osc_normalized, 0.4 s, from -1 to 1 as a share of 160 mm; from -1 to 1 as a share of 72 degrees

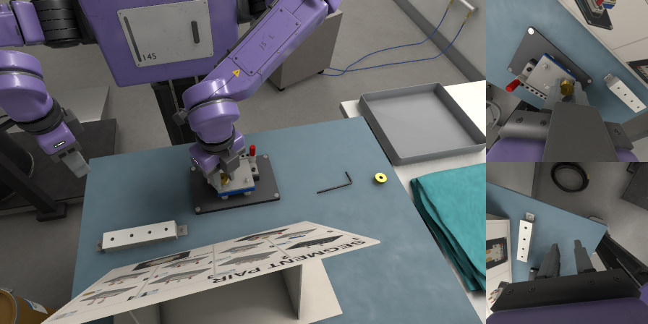R 400 -222 1042, 0 0 -100, -88 -48 0, 30. L 466 58 991, 0 1 -100, 48 -88 -1, 26. Base. Camera 817 40 1537, -57 10 -81, 21 98 -2

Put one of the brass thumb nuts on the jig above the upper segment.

[0.000, 0.000, 0.000, 0.000, 0.000, 0.000, 0.37, 0.002, -0.002, -0.054, 0.000, 0.000, 0.000, 1.00, 0.000, 0.000, 0.000]
